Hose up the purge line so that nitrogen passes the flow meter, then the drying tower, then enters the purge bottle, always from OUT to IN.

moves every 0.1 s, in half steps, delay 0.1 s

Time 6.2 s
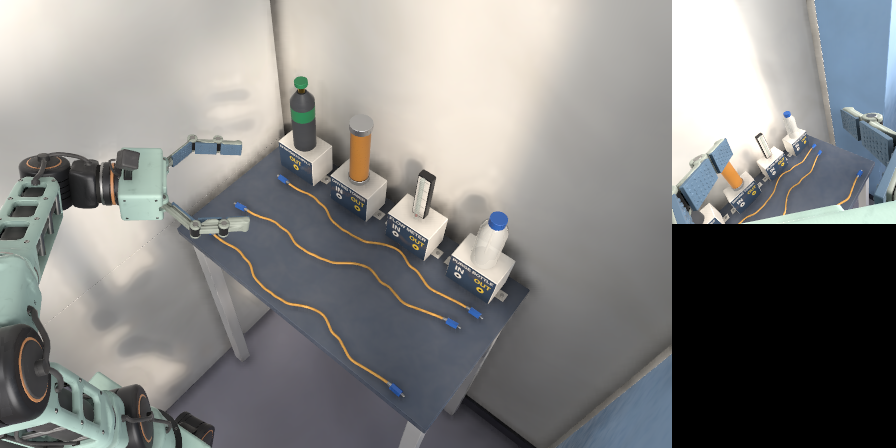C555 R468665388596521516515502401138e421623296

hold
B505500500
B518500499
B532500499
B537500499
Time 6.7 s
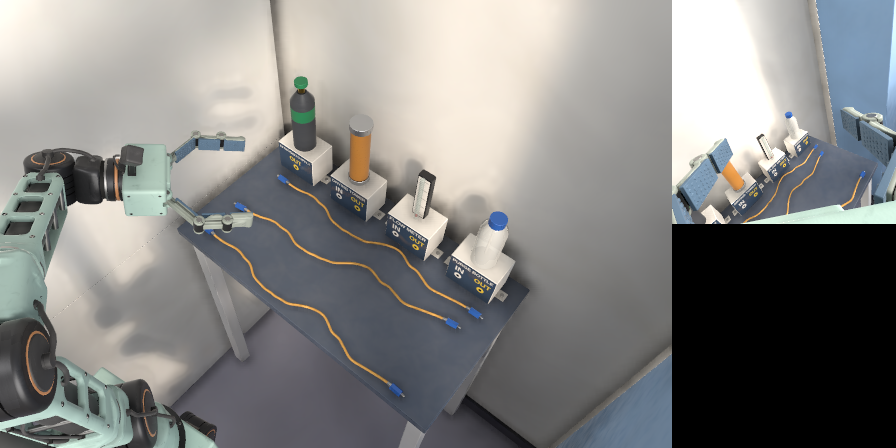C555 R472665393596521516515502401138e424623301

B530500499
B515500500
hold
hold
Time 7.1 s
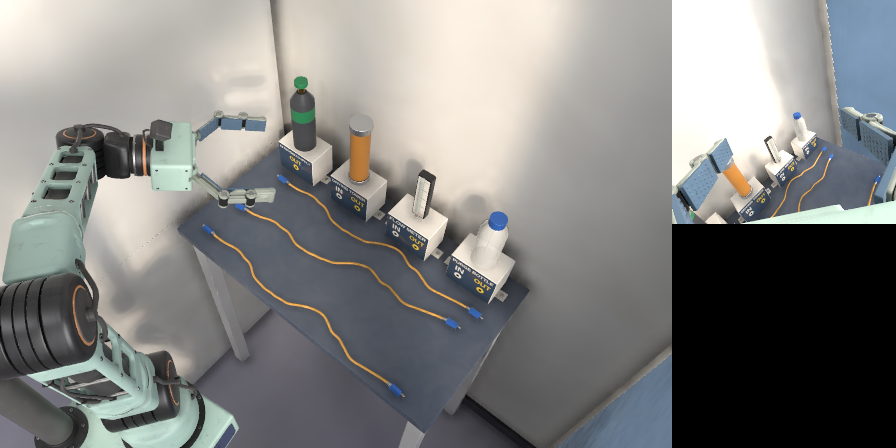C555 R477665401597521515515502401138e429623309

hold
hold
hold
hold
R510510502511508506460
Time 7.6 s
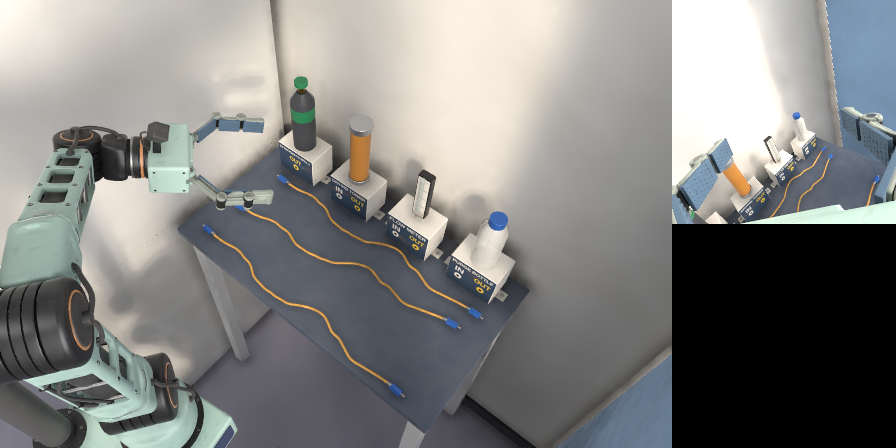C555 R476665400597521515515502401138e428623308

R520520503522518515460
R525524506527522516460
R524524505528520515460
R525524503527520513460e504498527
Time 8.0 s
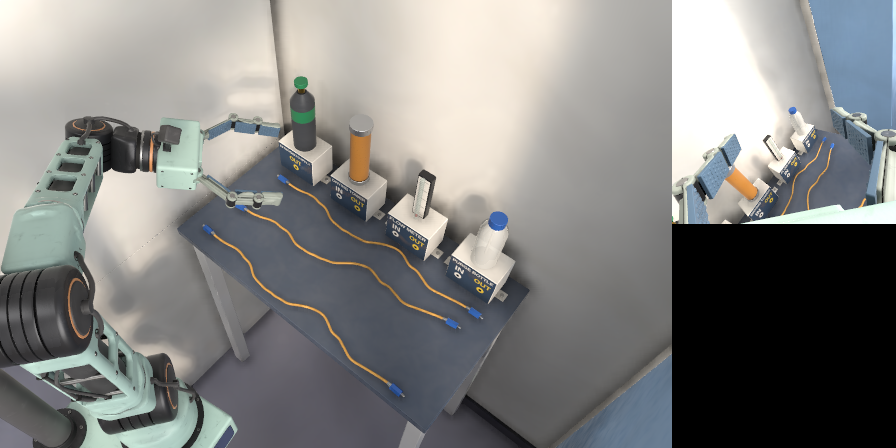C555 R480669401596528507502519402107e427622314

R524524502527522513460
R524524505527522513460
R524522502527522510470
R524524502527522510500
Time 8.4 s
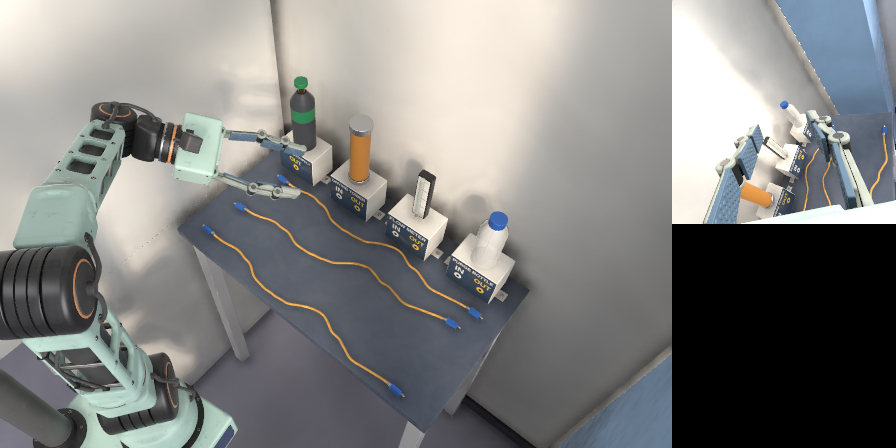C555 R486674402593537498483538409049e427622320

R524524505527524510500
R524524505527524510500
R523524503525522509500
R525524501527524508500
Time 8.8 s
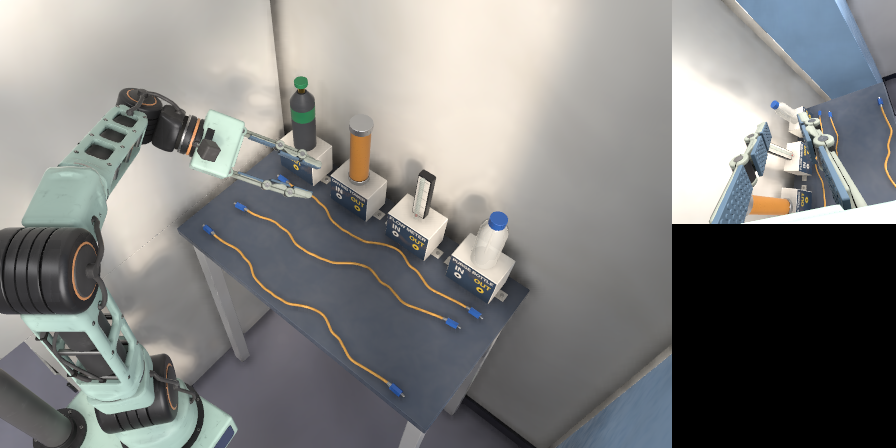C555 R491679403589545489464553423040e426622327

R525524503527524508500
R525526503527524508500
R524526502525526506500
R525524503525526506500
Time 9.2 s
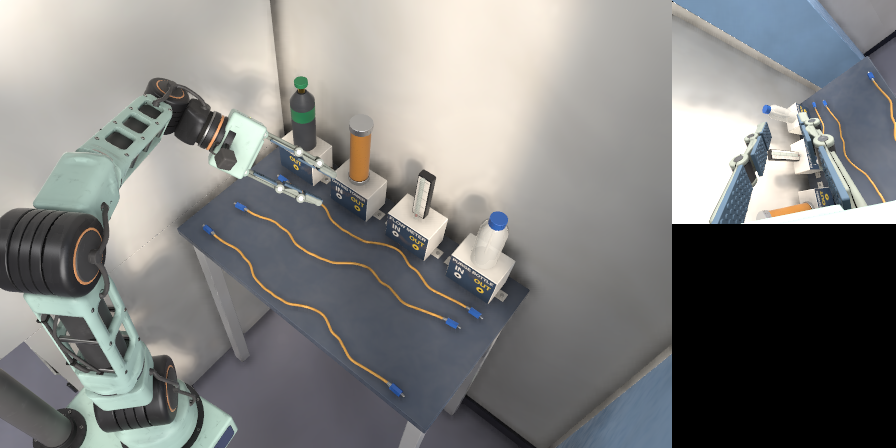C555 R497685403583552483448564444040e426623333

R527524502525526506500
R527526502525526503500
R527526502525526503500e497504528
R527526502525526503500
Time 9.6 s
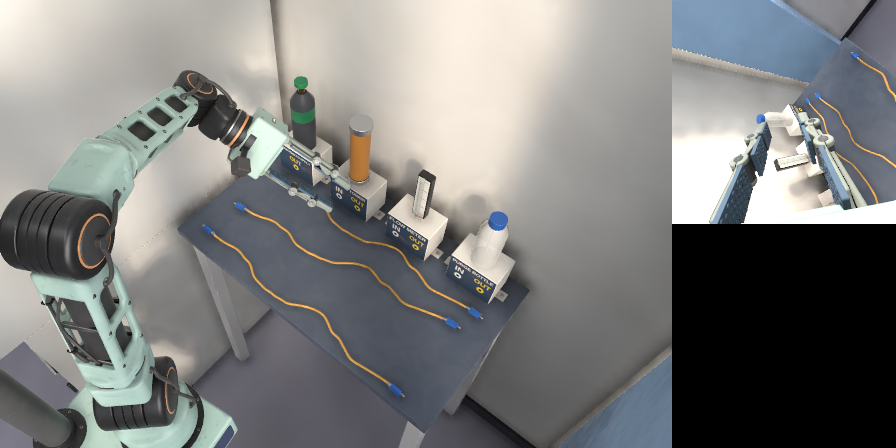C555 R502691403577559477437571469040e426624340

R525524503525526503500
R530526499523528503500
R528526501523526503500
R528526501524528502500
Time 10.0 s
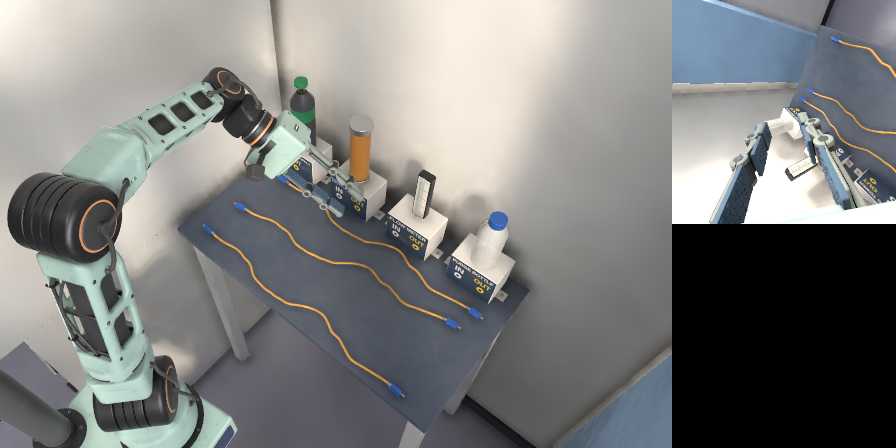C555 R508696404570565472431572496040e427625346

R530526499524528502500
R531526501524528502500
R531526501523528500500
R530526499523530500500
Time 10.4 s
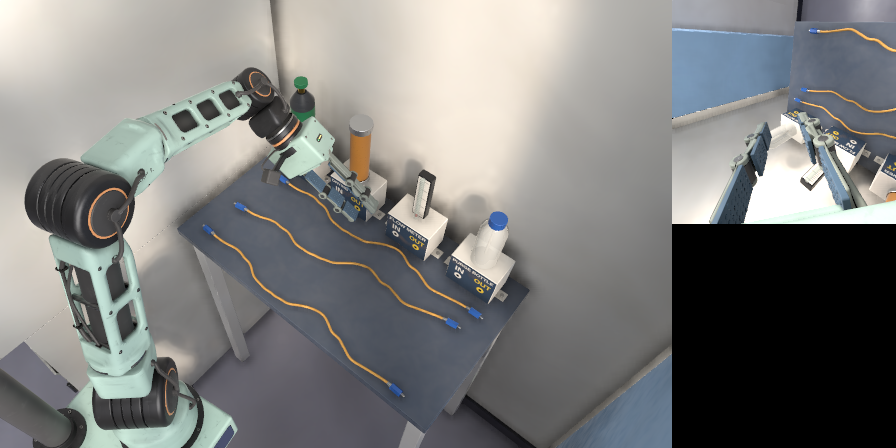C555 R515702404563571470433570524040e429627353

R530528499523528500500
R533528499521528499500
R533526499521530499500
R533526499521530499500
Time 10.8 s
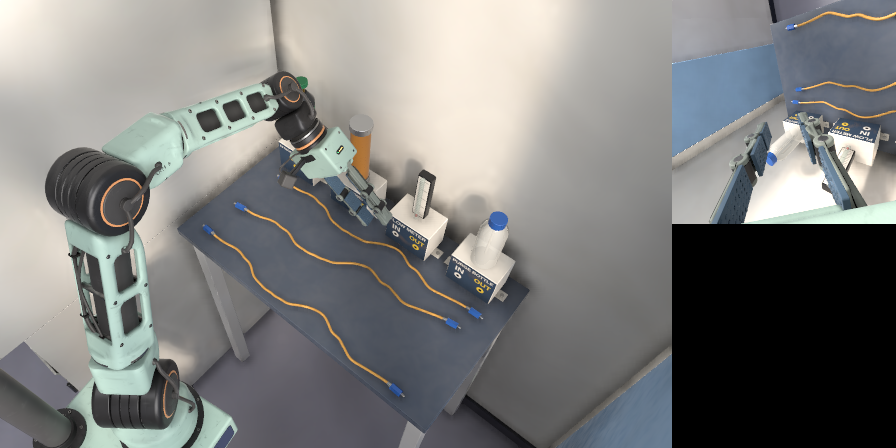C555 R522708404557576468441564550040e432630359

R533528496521530499500
R534528495521530499500
R534528495521530499500
R534528495520530498500
